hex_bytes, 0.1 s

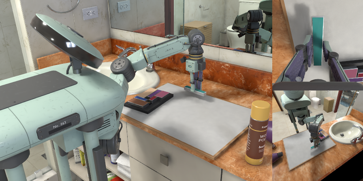R 252 596 1299, 1 100 1, -74 1 -67, 22. Base. Camera 673, -2 42 91, 100 6 0

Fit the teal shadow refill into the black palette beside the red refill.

7CB88D7FE7F77FB8E9E2C800800800
